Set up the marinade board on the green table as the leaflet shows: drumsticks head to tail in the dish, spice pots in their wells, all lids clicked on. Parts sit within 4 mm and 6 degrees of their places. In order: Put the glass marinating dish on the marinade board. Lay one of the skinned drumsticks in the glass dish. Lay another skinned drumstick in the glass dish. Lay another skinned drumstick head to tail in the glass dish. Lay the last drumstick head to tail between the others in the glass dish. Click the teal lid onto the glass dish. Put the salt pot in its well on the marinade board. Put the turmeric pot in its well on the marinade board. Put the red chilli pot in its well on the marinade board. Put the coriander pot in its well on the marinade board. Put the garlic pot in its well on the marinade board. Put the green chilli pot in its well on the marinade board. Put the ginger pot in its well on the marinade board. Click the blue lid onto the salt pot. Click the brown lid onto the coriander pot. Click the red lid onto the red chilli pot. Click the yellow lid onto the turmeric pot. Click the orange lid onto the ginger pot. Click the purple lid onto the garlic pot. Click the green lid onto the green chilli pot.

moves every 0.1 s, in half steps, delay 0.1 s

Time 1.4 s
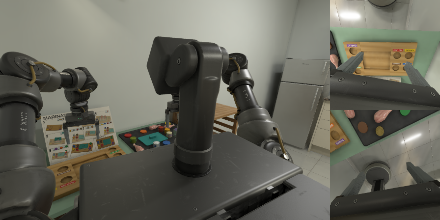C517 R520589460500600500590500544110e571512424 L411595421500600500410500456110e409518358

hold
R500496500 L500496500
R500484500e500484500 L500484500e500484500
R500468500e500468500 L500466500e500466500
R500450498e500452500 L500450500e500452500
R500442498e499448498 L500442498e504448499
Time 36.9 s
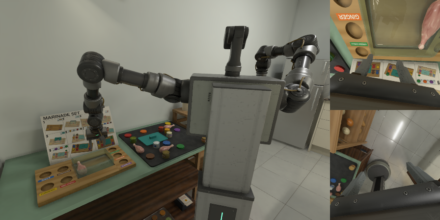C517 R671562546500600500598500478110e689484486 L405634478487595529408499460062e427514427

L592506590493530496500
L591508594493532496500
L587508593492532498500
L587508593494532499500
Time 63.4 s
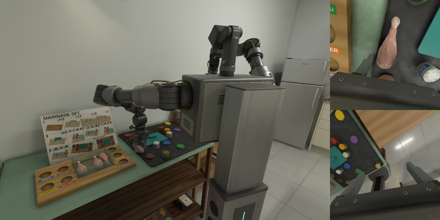C517 R596562579500600500595500531110e641484536 L464653499500600500578500562062e423552466

L500506500
L500500500
L500500500500500500469
hold
hold
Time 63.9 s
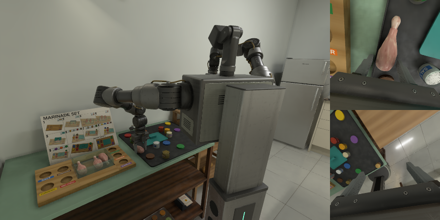C517 R596562579500600500595500531110e641484536 L464654499500600500578500562062e423554466

hold
hold
hold
hold
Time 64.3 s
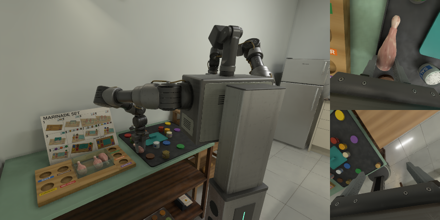C517 R596562579500600500595500531110e641484536 L464654499500600500578500562041e423554466

hold
L496474499500494500500
L489448495500486500500e489462487
L469428484500462500500e476448463
L447428471500436500500
L433444463500418500500
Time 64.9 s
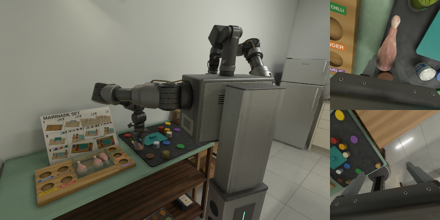C517 R596562579500600500595500531110e641484536 L461647498500600500571500570041e421548463

L429462462500412500500
L427480462500410500500
L427486462498410501500
L428488464498412501500e482488430
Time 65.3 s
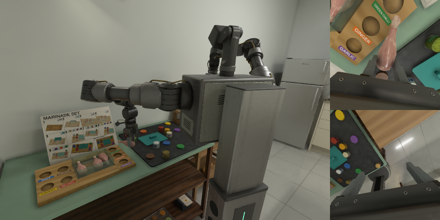C517 R596562579500600500595500531110e641484536 L448638491500600501522499597041e414544447

L428488464500410502500
L431490463500412500500
L429492461500412500500
L427490462500410500500
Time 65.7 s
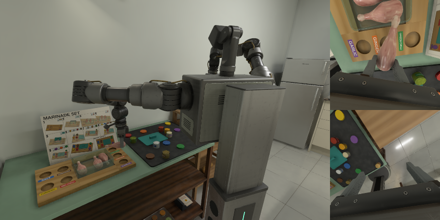C517 R596562579500600500595500531110e641484536 L436636485500600500471500596041e412542434

L427490462500410500500
L429490462500410502500
L429490462500410502500
L429490462500410500500
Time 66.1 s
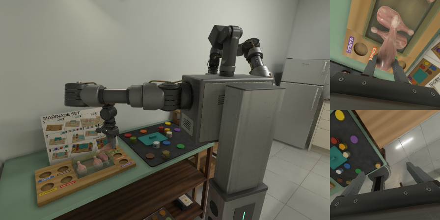C517 R596562579500600500595500531110e641484536 L421634476500600500418500557041e411543421

L427490462500410500500
L427490462500410500500
L429492462500412502500
L430494465500412502500
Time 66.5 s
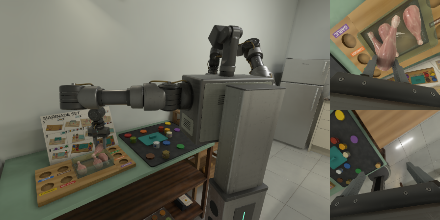C517 R596562579500600500595500531110e641484536 L409633470500600500400500508041e411543413

L432500465500416500500
L443510470500428500500
L458518478500448500500e499496496
L478514489500472502500
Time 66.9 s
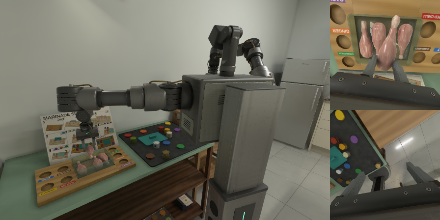C517 R596562579500600500595500531110e641484536 L394633462500600500415501448041e412543409

L491504496
hold
L502498499500500500500
hold
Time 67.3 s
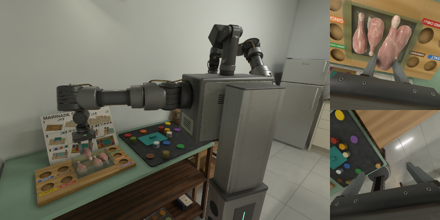C517 R596562579500600500595500531110e641484537 L391635461500600500422500438041e412543409

L500500500
L500510500
L500530502
L500548502
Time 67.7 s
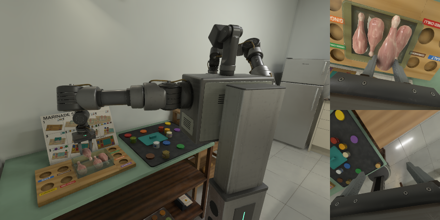C517 R596562579500600500595500531110e641484537 L391636461500600500422500437041e412543409

L500558500
L500556500
L500546500
L500536500
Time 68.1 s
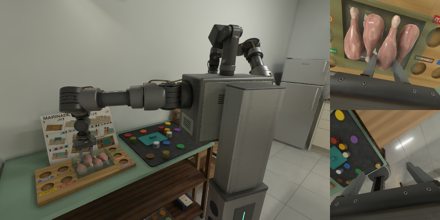C517 R596562579500600500595500531110e641484537 L391647461500600500422500438041e411545412

L500528500
L500520500
L500510500
hold
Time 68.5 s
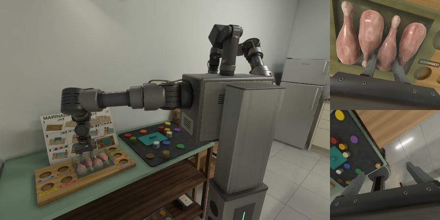C517 R596562579500600500595500531110e641484537 L391652461500600500422500437041e411548415

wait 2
L502502500498500500510
L502502500500500500506
hold
L500500498
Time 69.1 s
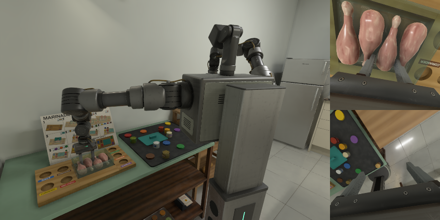C517 R596562579500600500595500531110e641484537 L391652461500600500422500438047e411548415

hold
hold
L500484500
L500456500
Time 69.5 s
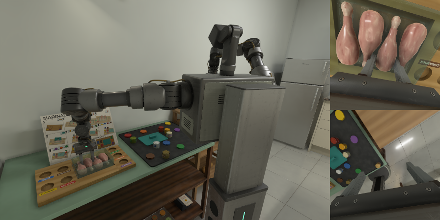C517 R596562579500600500595500531110e641484537 L391652461500600500422500438047e411548415

L501426502
L505404505500502500500
L524414522498512500500
L550448547498526500500
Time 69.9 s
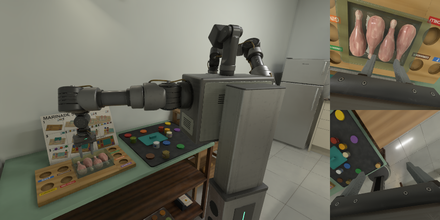C517 R596562579500600500595500531110e641484537 L392638462499600501421500438047e411544410

L574486569498536500494e494492550
L582504579499540498500e496494567
L583508582500542498500e496494575
L584508578500542498500
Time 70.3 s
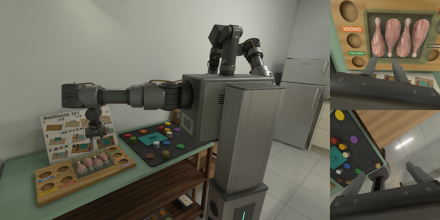C517 R596562579500600500595500531110e641484537 L405635474500600500409500458041e411542417

L583508575500542500500
L583508575500542500500
L582510579500542500500
L584510580500542500500
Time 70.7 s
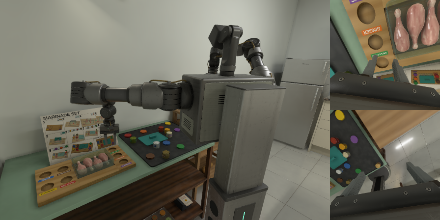C517 R596562579500600500595500531110e641484536 L420636489500600500401500485041e411543433

L580510577500540500500
L582508577500540498500e529498595
L580508577500540498500
L582508577500542500500
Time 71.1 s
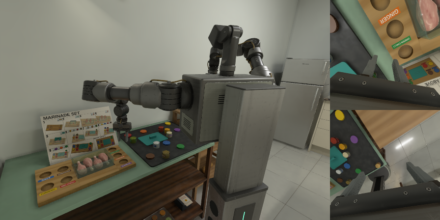C517 R596562579500600500595500531110e641484536 L436638504500600500401500512041e416544451

L582510577500542500500
L582508577500542500500
L582510577500542500500
L583510575502542500500
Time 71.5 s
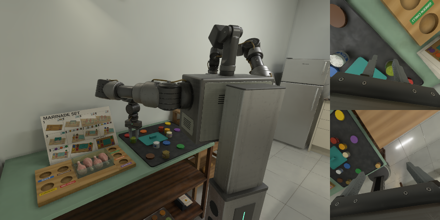C517 R596562579500600500595500531110e641484537 L452640519500600499408500539041e424545469

L580510577502540500500e566502584
L582508577500540500500e575500584
L582508579500540500500e580498579
L582508577500542500500
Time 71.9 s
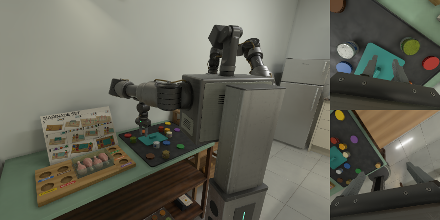C517 R596562579500600500595500531110e641484536 L467642534500600499422500562041e437546486

L572508569500538500500
L559506555500530500500
L539504536502520500500
hold
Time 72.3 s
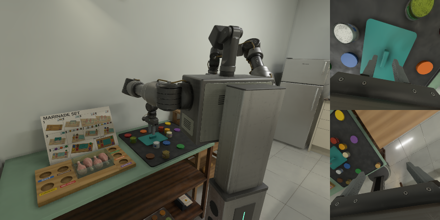C517 R596562579500600500595500531110e641484536 L480643546500600499438501579041e452547499

L505500503
hold
hold
L498516500
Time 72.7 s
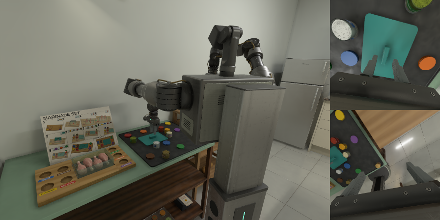C517 R596562579500600500595500531110e641484536 L482643547499600500440500580041e455547501

L498534501500498498500
L498544500
L500540502
L500534500
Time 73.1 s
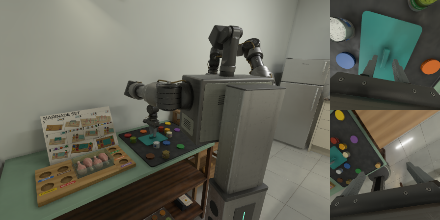C517 R596562579500600500595500531110e641484536 L481650548500600500439500580041e455551501

L500526500
hold
L500504500
hold
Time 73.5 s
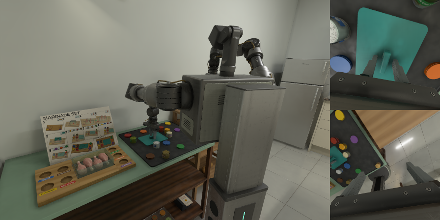C517 R596562579500600500595500531110e641484536 L481654548500600500439500580041e456554501

L500500498500500500467
hold
hold
L500500500
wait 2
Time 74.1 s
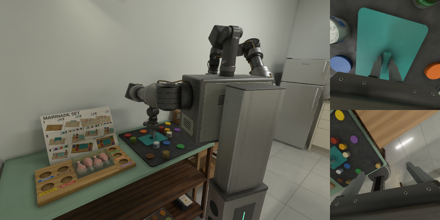C517 R596562579500600500595500531110e641484536 L481654548500600500439500580016e456554501

hold
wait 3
L500476500
L498452500
L495420497e481442495
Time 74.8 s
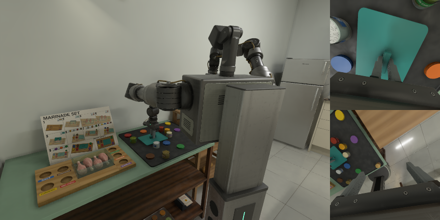C517 R596562579500600500595500531110e641484536 L481652548500600500439500580015e456554501

L489412485
L464426461
L441460430
L422486414
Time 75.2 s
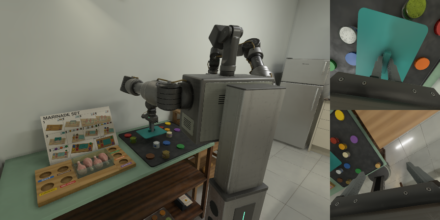C517 R596562579500600500595500531110e641484536 L479638545500600500440500580015e450543498

L417494410
L418494411e421488415
L421494409498498500500e426486413
L422494412e433488410
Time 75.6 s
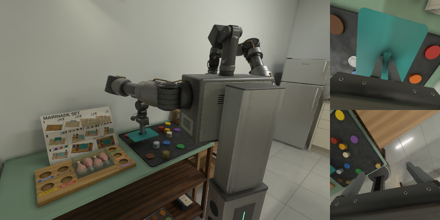C517 R595562579500600500595500531110e641484536 L462636526500600500439500580015e433541482

L420496411e438494405
L420494411e442492400
L420496411
L422496412
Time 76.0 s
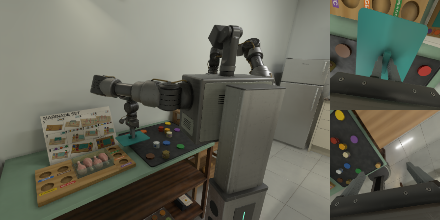C517 R596562579500600500595500531110e641484536 L447635509501600500439500579015e421539464

L420496411
L422496412500498500500
L422496412
L420494411
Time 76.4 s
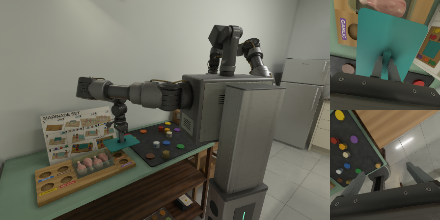C517 R596562579500600500595500531110e641484536 L432635492501600500438500579015e413539443

L420494411
L422496414500498502500
L422496412
L422496414
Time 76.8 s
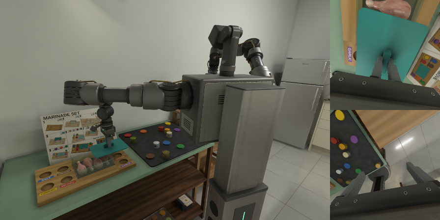C517 R596562579500600500595500531110e641484536 L417634475500600500438500578015e411541422

L425498416
L435504427
L453506446
L474504471
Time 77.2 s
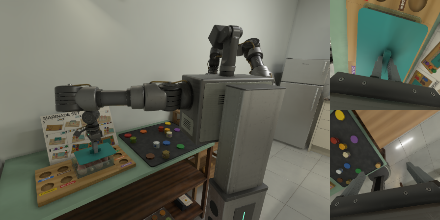C517 R596562579500600500595500531110e641484536 L403634460501600500438500578015e412542406

hold
hold
hold
hold
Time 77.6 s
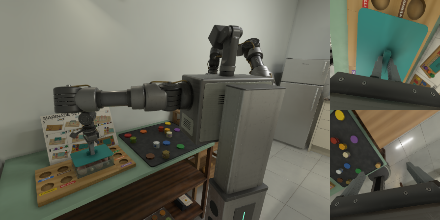C517 R596562579500600500595500531110e641484536 L401634457500600500438500578015e412543403

L500512500500498500500
L502524500
L502528500
L502522500
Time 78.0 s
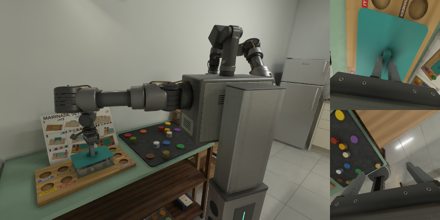C517 R596562579500600500595500531110e641484536 L401637457500600500437500578015e412543404

L500512500
hold
L500500500
hold
hold
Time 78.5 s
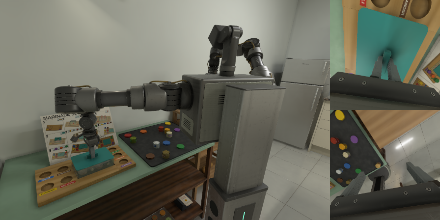C517 R596562579500600500595500531110e641484536 L401640457500600500437500578015e412543404

L502506500
L502514500
L500522500
L500528500
L500528500
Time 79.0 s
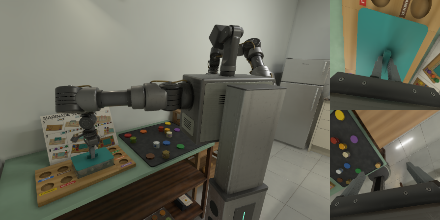C517 R596562579500600500595500531110e641484536 L401640457500600500437500578015e412544405

L500526500
L500512500
L500498500
L500496500
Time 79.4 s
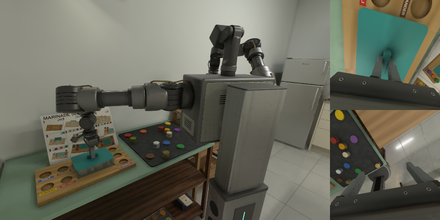C517 R596562579500600500595500531110e641484537 L401640457500600500437500578015e412544405

L500494500
L502494500
hold
L502494500
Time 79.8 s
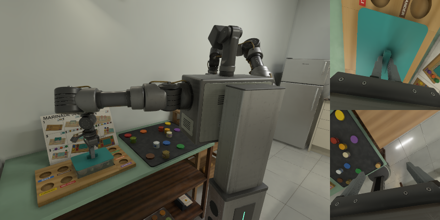C517 R596562579500600500595500531110e641484536 L401640457500600500437500578015e412544404

L502496499500500500517
hold
hold
R500500500 L500498500
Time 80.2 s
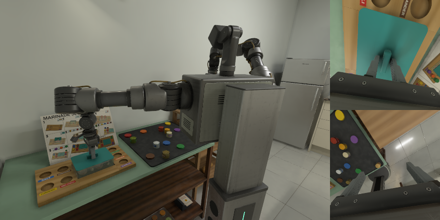C517 R596562579500600500595500531110e641484536 L401640457500600500437500578032e412544404

L500484500
R500500500 L500458502
L516442512498502500500
L543448527498508501500
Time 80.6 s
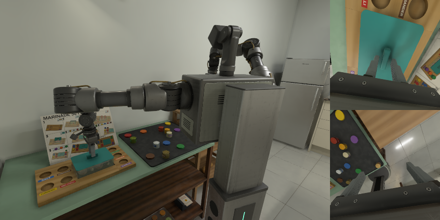C517 R595562579500600500595500531110e641484536 L401635457500600500437500578032e412543403

Re500500500 L573468546497514503500e493482546
L589492558497518505500
L597506566495520505534
L600514565495520505500
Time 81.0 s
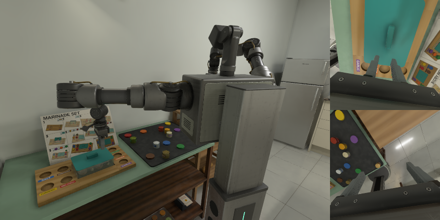C517 R596562579500600500595500531110e641484536 L415629466497600499444500583032e411540409

L601514567497520505500
L599514567497520505500
L601514567497522505500
L603514568497522505500e530498641
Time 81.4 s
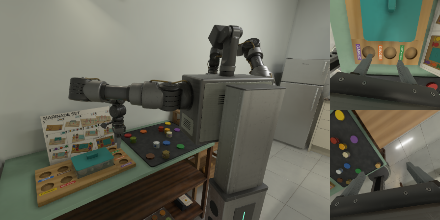C517 R596562579500600500595500531110e641484536 L434632479493600496456500590066e411539431

L601514567499520506500e542496642
L602514565499520506500e557484647
L600512565499520506500e570486644
L599512567499520506500
